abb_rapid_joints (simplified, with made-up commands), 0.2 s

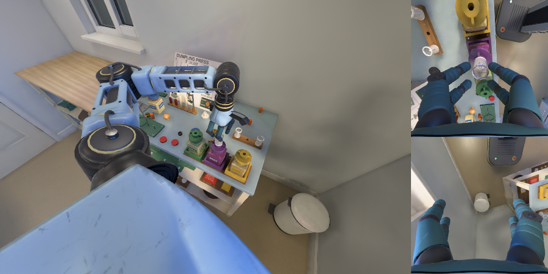R joints 0 110 30 117 -57 106 127, 342 -335 413, 0 0 -100, 0 100 0, 112, tips 19 -66 131, 19 66 131, -19 66 131, -19 -66 131. L joints 75 75 -72 128 -91 95 -118, 374 273 222, 0 0 -100, -99 -17 0, 29, tips 18 22 131, 19 -23 131, -19 -23 131, -19 23 131. Torso joints 761. Base. Head 48 52. Camera 103 56 634, 41 46 -79, 74 -67 0
T_ROB_R: MoveAbsJ [-0.1,110.1,30.5,116.6,-57.4,105.7,126.7], v10, fine, tool0;
T_ROB_R: g_MoveTo 111.7;
T_ROB_R: Set_thumb [18.6,-65.9,131.1];
T_ROB_R: Set_index [18.6,65.7,131.2];
T_ROB_R: Set_middle [-18.6,65.7,131.2];
T_ROB_R: Set_ring [-18.6,-65.8,131.2];
T_ROB_L: MoveAbsJ [75.2,75.4,-71.5,128.4,-90.6,95.4,-117.8], v10, fine, tool0;
T_ROB_L: g_MoveTo 28.7;
T_ROB_L: Set_thumb [18.4,22.4,131.4];
T_ROB_L: Set_index [18.6,-22.5,131.1];
T_ROB_L: Set_middle [-18.6,-22.5,131.0];
T_ROB_L: Set_ring [-18.6,23.0,131.2];
Set_torso [761.0];
Set_base [0.0,0.0,0.0];
Set_head [48.0,51.9];

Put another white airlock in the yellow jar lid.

T_ROB_R: MoveAbsJ [-0.2,110.7,30.8,115.9,-57.0,105.7,126.4], v20, fine, tool0;
T_ROB_R: Set_thumb [18.6,-65.8,131.2];
T_ROB_R: Set_ring [-18.6,-65.7,131.2];
T_ROB_L: MoveAbsJ [83.5,68.7,-73.2,120.7,-86.7,100.5,-118.1], v200, fine, tool0;
T_ROB_L: g_MoveTo 28.6;
T_ROB_L: Set_thumb [18.9,22.6,131.3];
T_ROB_L: Set_index [18.6,-22.8,131.0];
T_ROB_L: Set_middle [-18.6,-22.4,131.1];
T_ROB_L: Set_ring [-18.6,22.7,131.2];
Set_torso [757.4];
Set_base [0.0,-0.1,0.0];
